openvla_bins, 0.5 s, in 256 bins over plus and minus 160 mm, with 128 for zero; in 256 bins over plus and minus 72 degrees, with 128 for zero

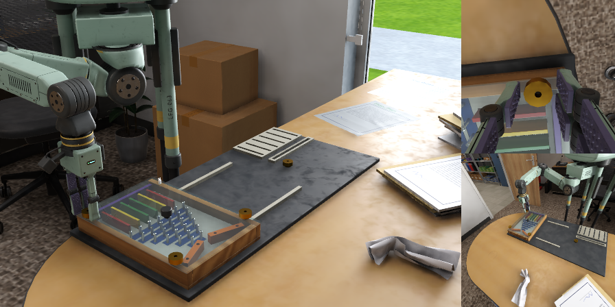R -301 114 1178, 2 91 42, -69 -29 66, 36. Base. Camera 668, -1 -91 -42

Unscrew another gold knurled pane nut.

128 128 128 128 128 128 43 128 128 128
